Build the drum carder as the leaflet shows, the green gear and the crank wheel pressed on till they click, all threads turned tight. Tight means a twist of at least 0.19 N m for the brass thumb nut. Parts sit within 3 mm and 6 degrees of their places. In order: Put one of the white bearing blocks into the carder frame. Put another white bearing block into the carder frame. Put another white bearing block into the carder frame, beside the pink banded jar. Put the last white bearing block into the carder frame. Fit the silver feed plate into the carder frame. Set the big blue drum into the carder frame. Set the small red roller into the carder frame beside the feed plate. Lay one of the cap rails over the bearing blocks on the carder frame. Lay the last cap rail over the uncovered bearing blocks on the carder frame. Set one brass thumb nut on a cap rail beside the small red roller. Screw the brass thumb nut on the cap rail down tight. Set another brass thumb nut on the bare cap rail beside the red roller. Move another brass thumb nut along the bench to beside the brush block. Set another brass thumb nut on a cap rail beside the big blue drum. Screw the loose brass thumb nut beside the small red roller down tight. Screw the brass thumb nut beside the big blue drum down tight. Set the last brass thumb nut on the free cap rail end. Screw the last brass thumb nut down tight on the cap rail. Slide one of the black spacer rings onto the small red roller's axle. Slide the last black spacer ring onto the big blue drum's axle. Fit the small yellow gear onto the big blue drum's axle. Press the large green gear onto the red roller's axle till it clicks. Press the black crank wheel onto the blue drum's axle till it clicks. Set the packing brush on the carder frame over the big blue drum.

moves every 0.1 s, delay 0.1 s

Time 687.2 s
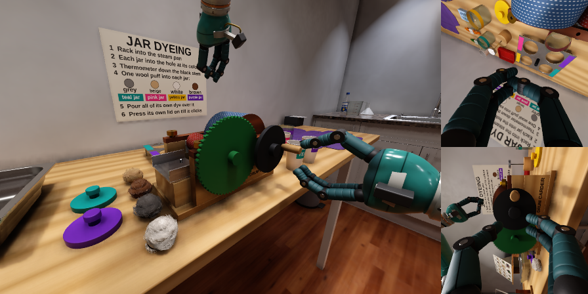C517 R539529325438501578504600502038t500472645i512527647m488527647e619528219 L492485379491574566429542443000t500497637i512497647m488509643e442443289 E500517

hold
hold
hold
R496484498502499485500 L481505490498496496500
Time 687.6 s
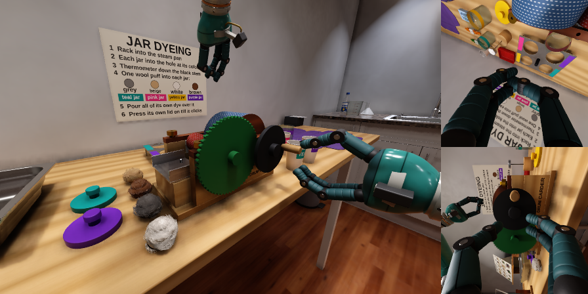C517 R539529325438501578504600502038t500472645i512527647m488527647e619528219 L492484379491574566429542443000t500497637i512497647m488509643e442443289 E500517

R492468495503497471500e516474520 L463510480496492492500
R490464493504495465500e523456532 L453511475495489491500
R490471493504493465500e523446538 L455513475495489491500
R491479494504491466500e518441539 L457514475494489491500
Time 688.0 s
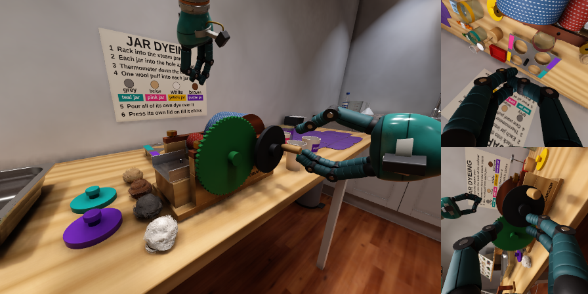C517 R536517324438523575543590508038t500472645i512527647m488527647e627513231 L478488371492578561441546433000t500497637i512497647m488509643e422441287 E500517

R492483494503490467500e512439539 L456513475494489491500
R491486494503488467500 L456510476495489492500
R491490493502486468500 L456513476494489492500
R491489495501484469500 L457510476495488492500
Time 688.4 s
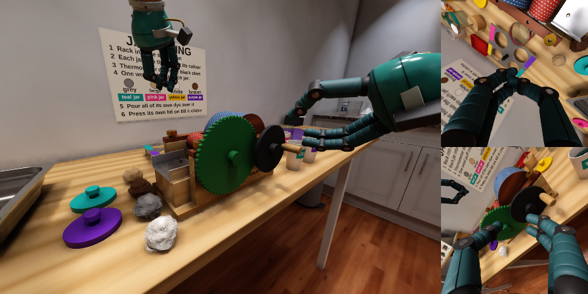C517 R532511321444549567578559522038t500472645i512527647m488527647e629489246 L459494360493584554459547422000t500497637i512497647m488509643e403442280 E500517

R491490495500483470500 L457512475495488492500
R490491495500481471500 L456513476494488493500
R489491494499479472500 L456512476494488493500
R489491495498477473500 L456512476494488493500e470502472
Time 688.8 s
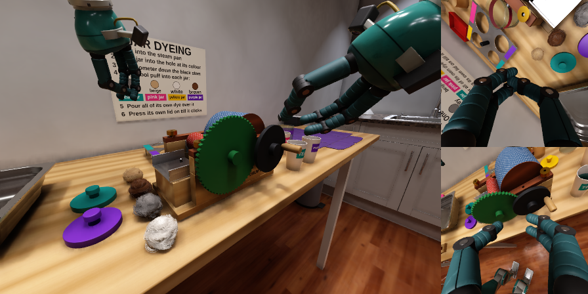C517 R529507318455571554587522544038t500472645i512527647m488527647e622476260 L440499349494589546479544413000t500497637i512497647m488509643e387444270 E500517

R490491495497476474500 L457512476494488493500
R490491495496475475500 L457512476495488494500
R490493495495474477500 L459513477495489495500
R489492495494473478500 L475507486496493497500
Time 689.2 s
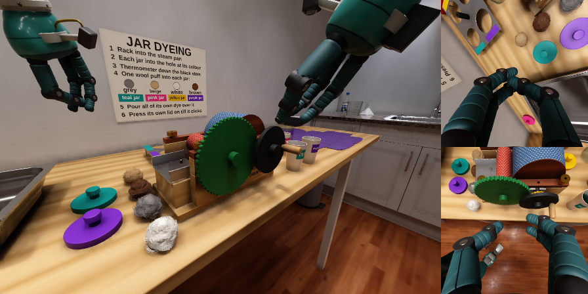C517 R524505316469588536568495573038t500472645i512527647m488527647e610469273 L421505339495592538500538408000t500497637i512497647m488509643e375446257 E500517

R489492495493473479500 L491502495
R490492496492472481500
R490492496490471482500 L501500501500500500500
R490492495489471484500
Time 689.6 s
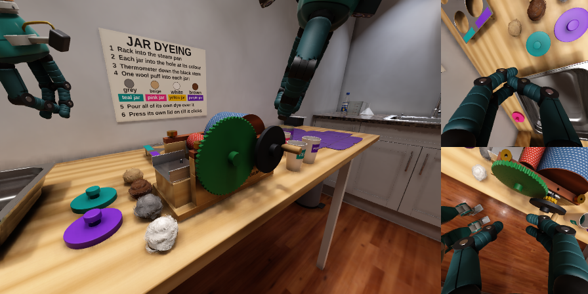C517 R520501313486598515530489595038t500472645i512527647m488527647e595462283 L416506336495593535504536407000t500497637i512497647m488509643e374446256 E500517

R490493495489473486500e468481513
R494496497492483492500e480483506
Re493492502
R500500500500499500500
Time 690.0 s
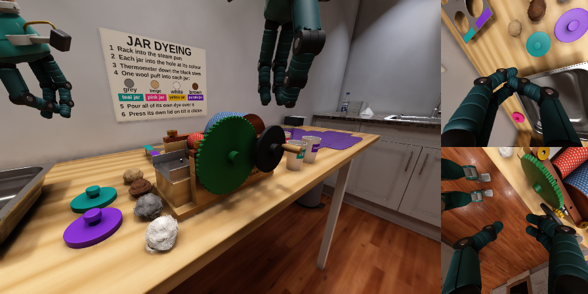C517 R518499311500600499498501600038t500472645i512527647m488527647e586456286 L417506336496593536504536407000t500497637i512497647m488509643e374446256 E500517

R501501500
B500500501
B500501507
B500504518
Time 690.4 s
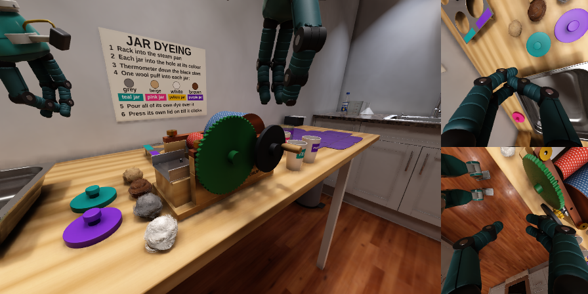C517 R518499311500600500498500600038t500472645i512527647m488527647e586456287 L417505336495593536504536407000t500497637i512497647m488509643e374446255 E500517

B499506532
B499508545
B498510556
B498512564
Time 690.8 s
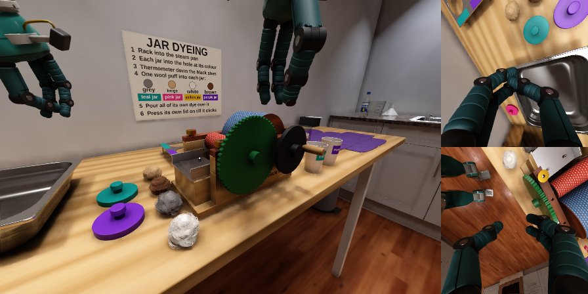C517 R518499311500600500498500600038t500472645i512527647m488527647e584456288 L417506336495593536504536407000t500497637i512497648m488509643e372446253 E500517

B498513570
B498514575
B498514576
B498514575
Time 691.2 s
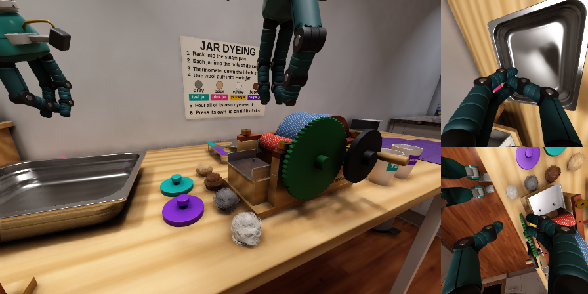C517 R518499311500600500498500600038t500472645i512527647m488527647e583456289 L417506336495593536504536407000t500497637i512497648m488509643e372446252 E500517

B498513571
B498512565
B498510557
B499509546
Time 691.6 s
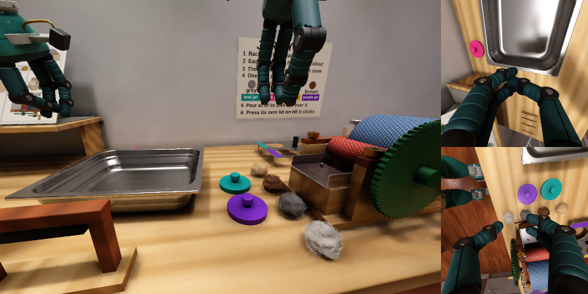C517 R518499311500600500498500600038t500472645i512527647m488527647e584456288 L417506336496593536504536407000t500497637i512497648m488509643e373446253 E500517

B499507534
B500504521
hold
hold
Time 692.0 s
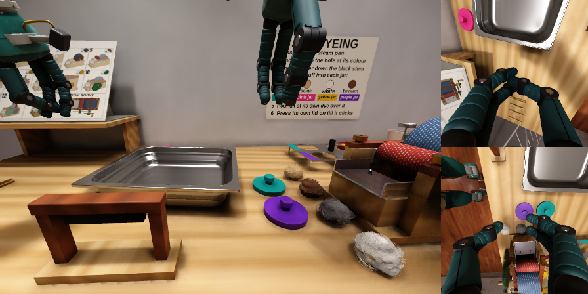C517 R518499311500600500498500600038t500472645i512527647m488527647e587456286 L417506336496593536504536407000t500497637i512497648m488509643e374446256 E500517

hold
hold
R499500500
L499500500
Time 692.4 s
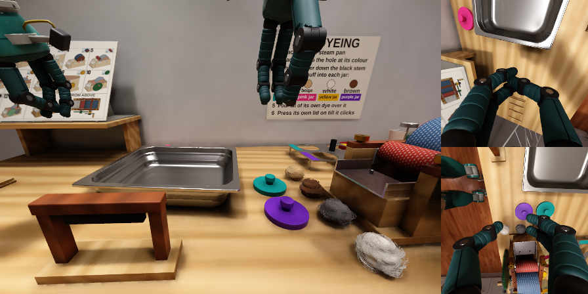C517 R518499311500600500498500600038t500472645i512527647m488527647e586456286 L417506336495593536504536407000t500497637i512497648m488509643e374446256 E500517

hold
hold
R480507495
R459514489501499500500
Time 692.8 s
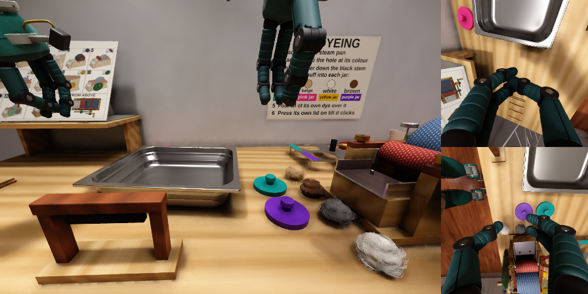C517 R515500310500600500498500600038t500472645i512527647m488527647e584456287 L417505336495593536504536407000t500497637i512497648m488509643e374446256 E500517

R450517487
R451516488
R452516488501500500500
R452516487
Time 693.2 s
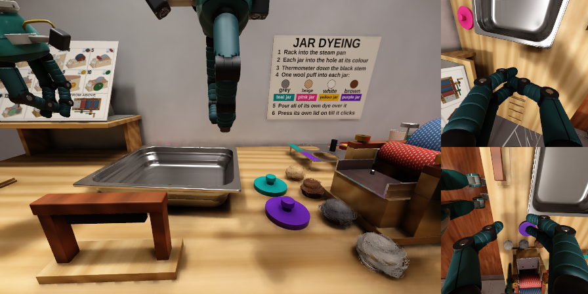C517 R491508304501600501497499600038t500472645i512527647m488527647e566459292 L417506336495593536504536407000t500497637i512497648m488509643e374446256 E500517

R451517487501499501500
R452517488501499501500
R452517488
R454515488501499501500
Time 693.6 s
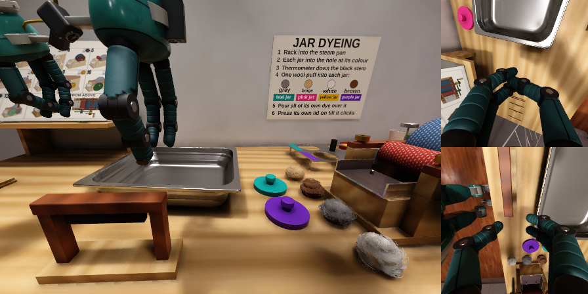C517 R470515299500600502496498600038t500472645i512527647m488527647e547462293 L417506336495593535504536407000t500497637i512497648m488509643e374446256 E500517

R466511491
R480507495501500500500
R491503498
R497501499
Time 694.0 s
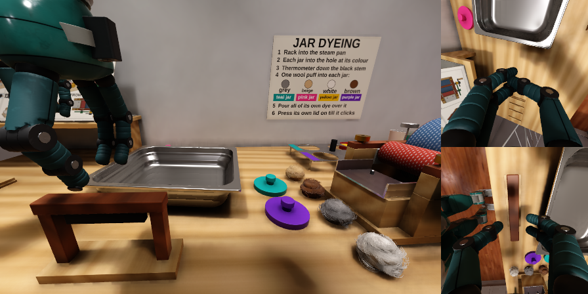C517 R462518297501600503495497600038t500472645i512527647m488527647e536463291 L417506336495593536504536407000t500497637i512497648m488509643e374446256 E500517

R499500500
hold
R500500500
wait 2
R500511500500501500500
R500522501500502500500
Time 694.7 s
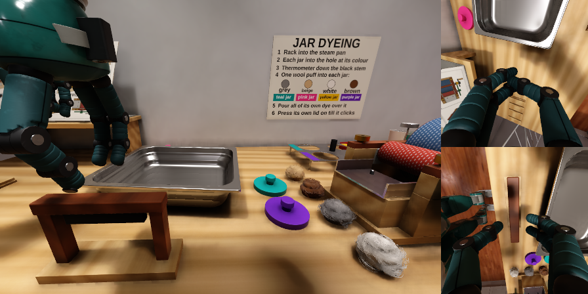C517 R462518297500600503496497600038t500472645i512527647m488527647e536464291 L417506336495593536504536407000t500497637i512497648m488509643e374446256 E500517

R500526500
R500522500
R500514500
hold
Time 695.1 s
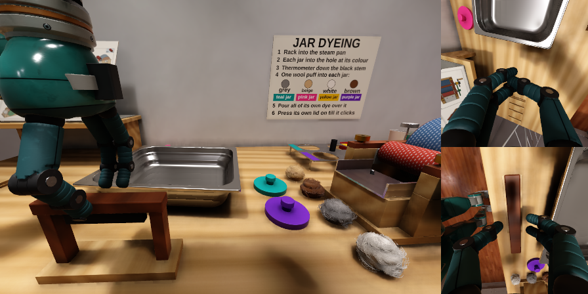C517 R462529297500600503497497600038t500472645i512527647m488527647e536469291 L417506336495593536504536407000t500497637i512497648m488509643e374446256 E500517

hold
hold
Rt500504500i500495500m500496500
Rm500495500
Rt500504500i500495500m500495500
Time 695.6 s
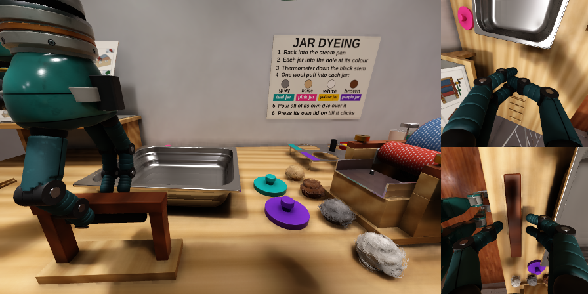C517 R462529297500600503497497600035t500474645i512526647m488526647e536469291 L416506336495593536504536407000t500497637i512497648m488509643e374446256 E500517

Rt500504500i500495500m500495500
Rt500504500i500495500m500495500
Rt500504500i500495500m500495500
Rt500504500i500495500m500495500
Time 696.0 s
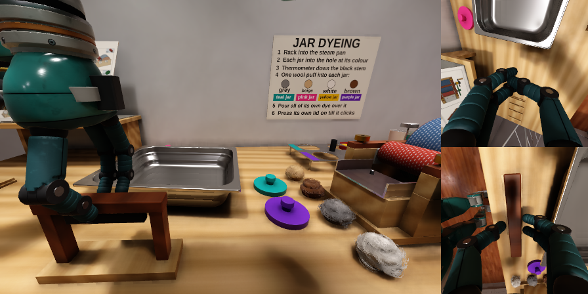C517 R462529297500600503497497600024t500478645i512520647m488520647e536469291 L417506336495593536504536407000t500497637i512497648m488509643e374446256 E500517

Rt500504500i500495500m500495500
Rt500502500i500494500m500495500
R500500500500501500500t500505498i500495498m500496498
Rt500517493i500487495m500488495
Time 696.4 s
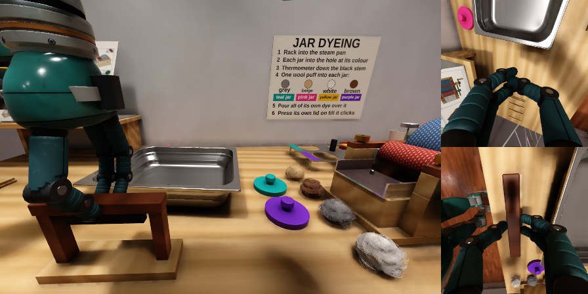C517 R462529297500600503498497600019t500480646i512516647m488516647e536469291 L417506336495593536504536407000t500497637i512497648m488509643e374446256 E500517

Rt500528485i500480490m500480490
Rt500530484i500478489m500478490
Rt500530484i500477489m500477489
hold
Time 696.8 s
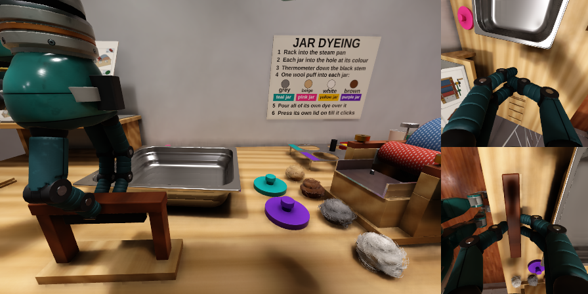C517 R462529297500600503498497600016t500483644i512515646m488515646e536469291 L416506336495593536504536407000t500497637i512497648m488509643e374446256 E500517

Rt500529485
hold
E498500
E482500
E453500
E419500
E391500
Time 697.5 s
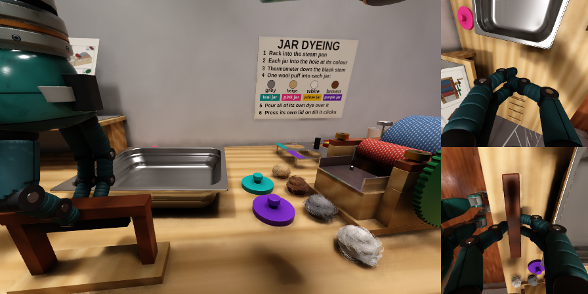C517 R452529291500600503482497598016t500483644i512515646m488515646e527469297 L401506322490593534519536408000t500497637i512497648m488509643e372446236 E491517

E376500
E379500
E400500
E435500
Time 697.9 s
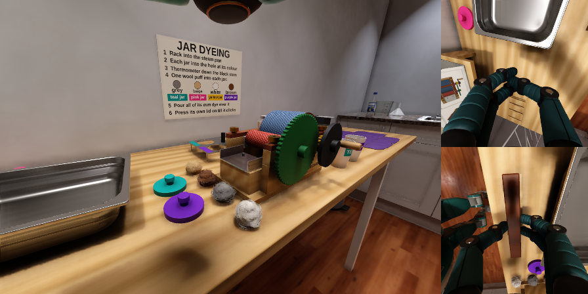C517 R428529259498600503434497575016t500483644i512515646m488515646e489469303 L369506259474593524564536432000t500497637i512497648m488509643e388446171 E460517

hold
hold
hold
hold
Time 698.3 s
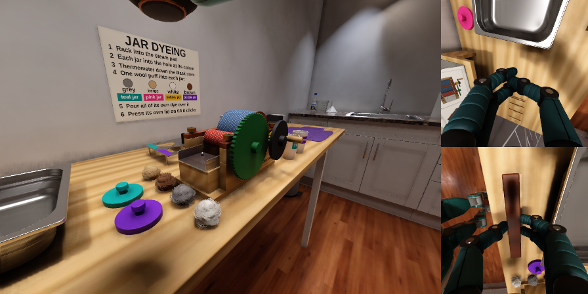C517 R427529254498600503428497570016t500483644i512515646m488515646e484469302 L367506250472593522569536437000t500497637i512497648m488509643e393446163 E455517

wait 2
R500496500
R500491500
R500484500
R500477500
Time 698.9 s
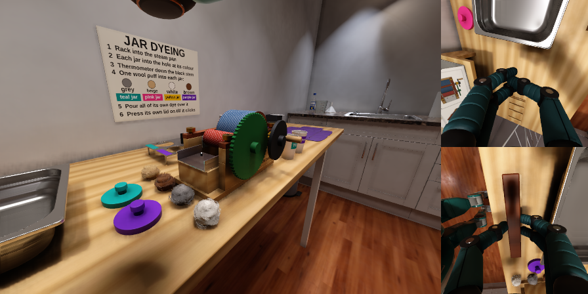C517 R427525254498600503428496570016t500483644i512515646m488515646e484467302 L367506250472593522569536437000t500497637i512497648m488509643e393446163 E455517

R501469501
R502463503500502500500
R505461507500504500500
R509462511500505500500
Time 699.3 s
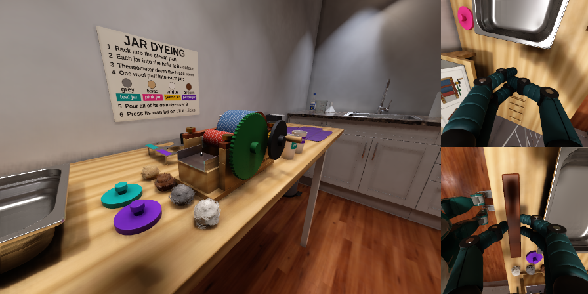C517 R427512255498600503430496571016t500483644i512515646m488515646e485459302 L367506250472593522569536437000t500497637i512497648m488509643e393446163 E455517

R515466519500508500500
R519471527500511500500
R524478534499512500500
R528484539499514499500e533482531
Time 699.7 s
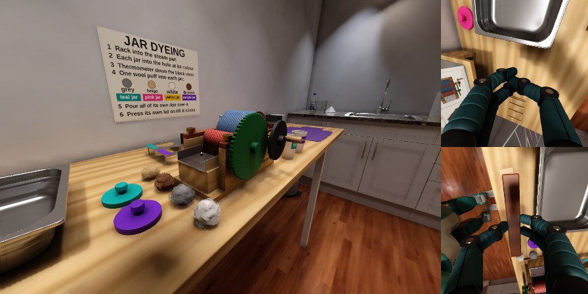C517 R434499264497600503440496580016t500483644i512515646m488515646e494452312 L367506250472593522569536437000t500497637i512497648m488509643e393446163 E455517

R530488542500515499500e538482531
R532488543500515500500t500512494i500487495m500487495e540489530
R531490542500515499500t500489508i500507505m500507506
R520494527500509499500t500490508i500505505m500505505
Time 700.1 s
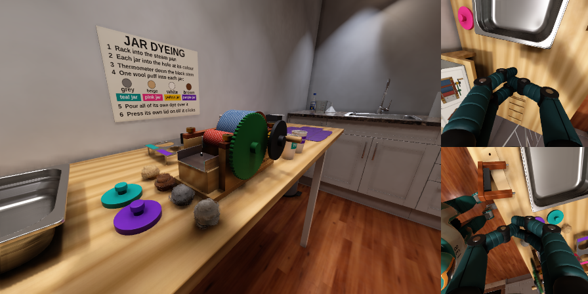C517 R447493282498600502459497591000t500499638i512503642m488503642e511447324 L367506249472593522569536437000t500497637i512497648m488509643e393446163 E455517

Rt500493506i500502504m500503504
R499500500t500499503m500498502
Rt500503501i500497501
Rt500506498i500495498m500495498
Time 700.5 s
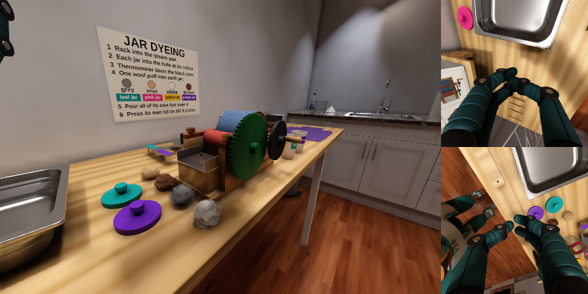C517 R451492287499600502463497593000t500491646i512506647m488506647e513447326 L367506250472593522569536437000t500497637i512497648m488509643e393446163 E455517

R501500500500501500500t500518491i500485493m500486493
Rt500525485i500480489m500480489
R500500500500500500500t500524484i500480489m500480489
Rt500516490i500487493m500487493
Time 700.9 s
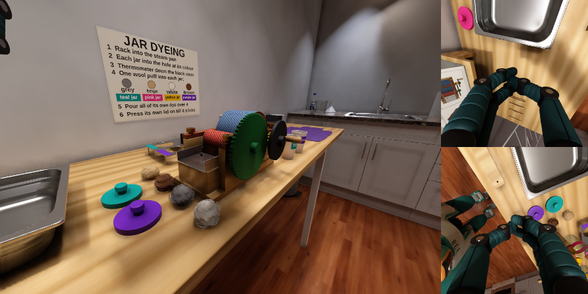C517 R451492286499600503464497593000t500498643i512501645m488501645e513447326 L367506250472593522569536437000t500497637i512497648m488509643e393446163 E455517

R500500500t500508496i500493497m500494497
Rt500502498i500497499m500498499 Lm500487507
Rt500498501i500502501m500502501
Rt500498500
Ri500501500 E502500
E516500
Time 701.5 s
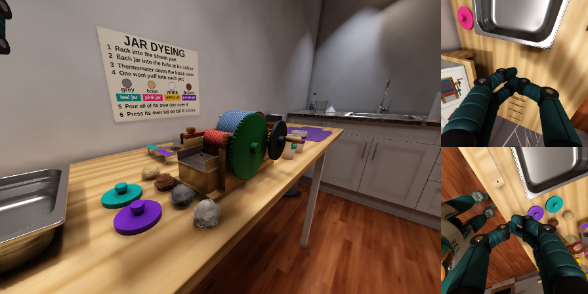C517 R451492286499600502464497593000t500495644i512503646m488503646e513447326 L367506250472593522569536437000t500497637i512497648m488510643e393446163 E455517

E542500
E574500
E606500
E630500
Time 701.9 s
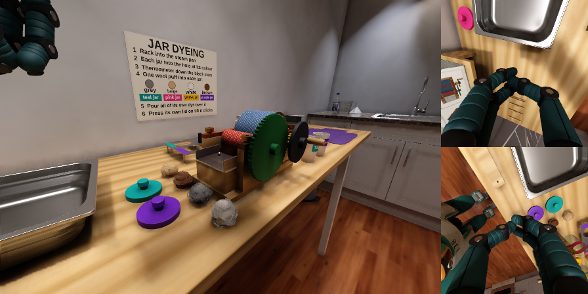C517 R466492297500600503489497599000t500495644i512503646m488503646e536447319 L376506282478593529550536421000t500497637i512497648m488510643e379446192 E470517

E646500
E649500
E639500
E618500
